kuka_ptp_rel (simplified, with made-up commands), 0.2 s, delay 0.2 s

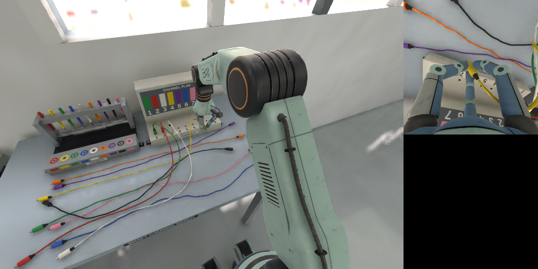R joints 6 31 78 0 63 -84, 548 -66 99, -3 -1 -100, 22 98 -2, 10, tips 0 -14 145, 12 6 145, -11 5 145. Torso joints 233. Base. Camera 47 177 631, 62 -29 -73, -42 -91 0

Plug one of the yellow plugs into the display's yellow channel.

PTP_REL {A1 0.28, A2 2.85, A3 -4.56, A4 8.32, A5 2.37, A6 -4.42}
GRIP(0.0)
